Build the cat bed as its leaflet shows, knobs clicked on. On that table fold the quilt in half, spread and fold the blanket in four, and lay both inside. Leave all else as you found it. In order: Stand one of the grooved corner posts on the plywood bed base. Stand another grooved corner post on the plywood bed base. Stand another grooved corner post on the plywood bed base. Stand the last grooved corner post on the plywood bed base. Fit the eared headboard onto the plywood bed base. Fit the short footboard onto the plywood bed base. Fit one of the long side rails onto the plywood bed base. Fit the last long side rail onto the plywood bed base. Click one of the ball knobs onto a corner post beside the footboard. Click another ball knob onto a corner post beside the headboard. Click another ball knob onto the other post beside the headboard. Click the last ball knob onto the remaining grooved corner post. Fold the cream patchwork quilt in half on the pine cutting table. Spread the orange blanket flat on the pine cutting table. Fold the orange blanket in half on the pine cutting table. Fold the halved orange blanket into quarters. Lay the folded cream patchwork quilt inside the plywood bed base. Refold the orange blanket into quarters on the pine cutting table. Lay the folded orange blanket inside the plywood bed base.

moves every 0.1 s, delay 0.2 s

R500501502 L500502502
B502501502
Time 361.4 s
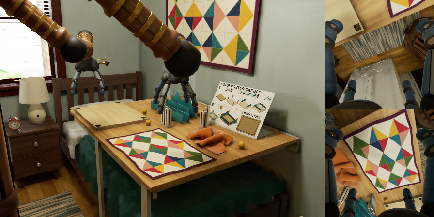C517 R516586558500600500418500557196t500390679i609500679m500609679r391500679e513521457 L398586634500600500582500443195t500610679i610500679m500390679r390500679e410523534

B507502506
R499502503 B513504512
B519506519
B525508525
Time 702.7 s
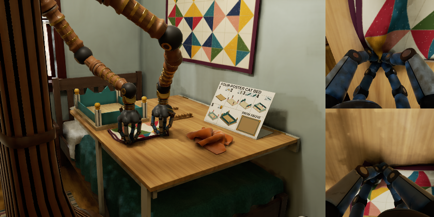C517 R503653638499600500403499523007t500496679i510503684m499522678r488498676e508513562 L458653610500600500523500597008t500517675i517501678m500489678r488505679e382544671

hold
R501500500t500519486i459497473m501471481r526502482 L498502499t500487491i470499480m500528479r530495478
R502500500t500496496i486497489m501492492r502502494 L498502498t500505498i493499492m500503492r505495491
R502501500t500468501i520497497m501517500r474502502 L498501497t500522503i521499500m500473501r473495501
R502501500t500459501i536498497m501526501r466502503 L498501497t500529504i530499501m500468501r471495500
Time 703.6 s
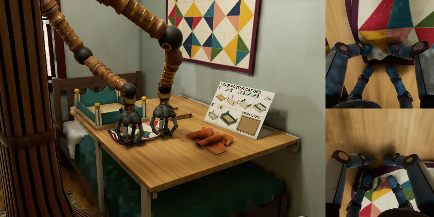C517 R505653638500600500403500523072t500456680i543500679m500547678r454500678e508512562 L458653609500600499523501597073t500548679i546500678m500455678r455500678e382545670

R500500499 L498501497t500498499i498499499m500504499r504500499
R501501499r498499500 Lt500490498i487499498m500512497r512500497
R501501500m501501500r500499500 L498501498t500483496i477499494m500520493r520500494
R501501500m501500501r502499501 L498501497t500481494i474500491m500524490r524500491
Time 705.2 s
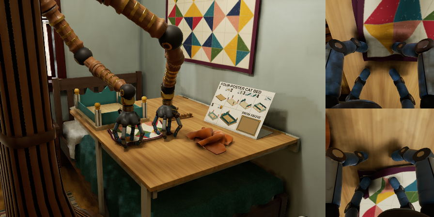C517 R510653638500600500403500523077t500452679i549500679m500548678r452500679e508512562 L456653605500600500523500597079t500550679i550501679m500451679r452500679e383545668

L498502498
Rm500500501 Lt500499500i501499501
Rr499499500
Li500498501
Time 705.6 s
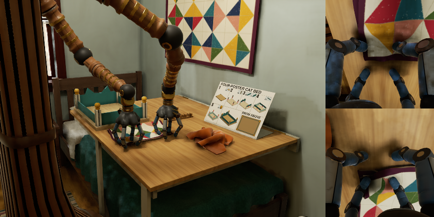C517 R510653637500600500403500523077t500452679i549500679m500548679r452500679e508512562 L456653604500600500523500597081t500552679i551501679m500451679r452500679e383546668

Rm500501500 Lt500498500i500498500
hold
R499500500r498500501 L499500500t500498500i500498500
R499495500 L499496500i500499500
R499489500 L499490500i499499500
R499481500 L499481500i499500500
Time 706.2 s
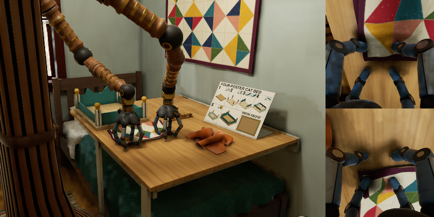C517 R510652637500600500403500523077t500452679i549500679m500548679r451500679e509511561 L456652604500600500523500597078t500549679i550499679m500451679r452500679e383545668

R500474500r500500499 L499474500i499501500
R505469499499500499500e514476495 L499469500
R509467498e514474495 L499465500e505491514
R513467497e513475491 L499464500e507490514
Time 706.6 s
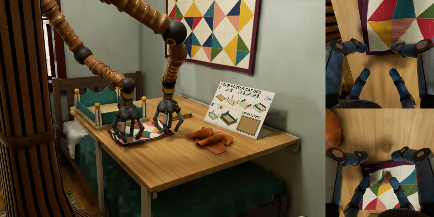C517 R511641637501600500403501523077t500452679i549500679m500549679r451500679e514504558 L456641604500600499523501597078t500548679i549500679m500451679r452500679e382544672

R513468497e512476490 L499465501
R512471497e510478492 L499468500
R511474498 L499472500
R507481498 L498479500
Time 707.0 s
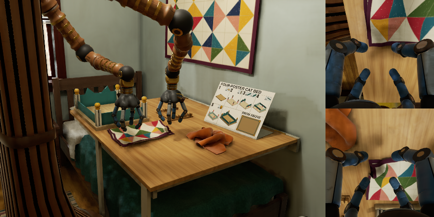C517 R518627636501600500403501523077t500452679i549500679m500549679r451500679e519494553 L456625604501600499523501597078t500548679i549500679m500451679r452500679e383541678

R504487498 L498485500
R502494500 L499493500
hold
hold
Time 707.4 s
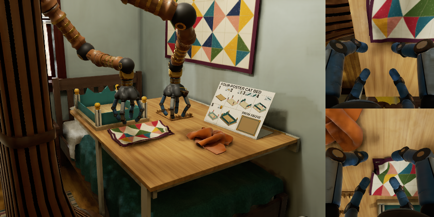C517 R521620635501600499403501523077t500452679i549500679m500549679r451500679e521490551 L456618604500600499523501597078t500548679i549500679m500451679r452500679e384539679

hold
hold
B500496498
B499488495
B498479492
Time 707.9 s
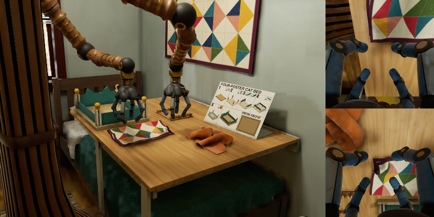C517 R521621635500600499403501523077t500452679i549500679m500549679r451500679e521490550 L456618604500600499523501597078t500548679i549500679m500451679r452500679e385539679

B497471489
L501501497 B496464485
B496459483
B496454481
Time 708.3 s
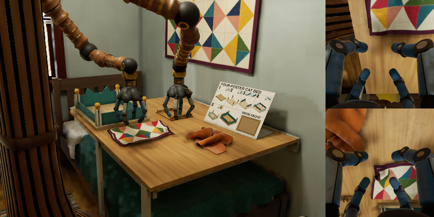C517 R528621623501600499403501526077t500452679i549500679m500549679r451500679e527490535 L463618593500600499526501597078t500548679i549500679m500451679r452500679e396539668

B495450480
R498500500 B494448479
B494448478
B495448478
